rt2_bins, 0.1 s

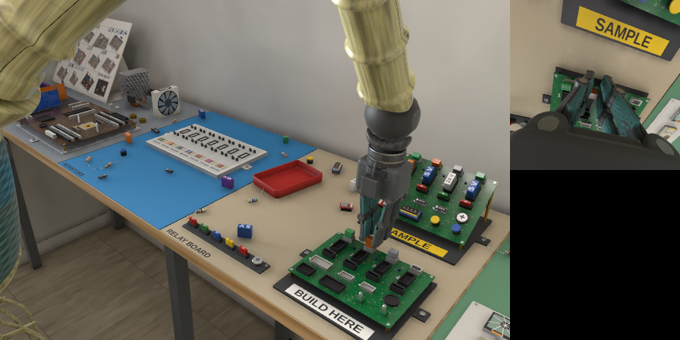R 690 -445 59, 0 0 -100, 11 -99 0, 15. Base. Camera 55 -838 556, 58 67 -46, 76 -65 0

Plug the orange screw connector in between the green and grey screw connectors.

0 128 128 128 128 128 128 237 128 128 128
